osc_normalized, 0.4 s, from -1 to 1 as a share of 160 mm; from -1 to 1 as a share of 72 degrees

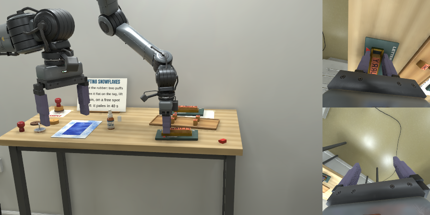R 459 -66 267, 1 1 -100, 16 -99 -1, 94. L 184 433 38, 0 0 -100, -75 66 0, 36. Base. Camera 1224 -326 507, -78 55 -28, 58 81 -3

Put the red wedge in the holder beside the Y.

[0.000, 0.000, 0.000, 0.000, 0.000, 0.000, -1.00, 0.009, 0.011, 0.134, 0.000, 0.000, 0.007, 0.24, 0.000, 0.000, 0.000]
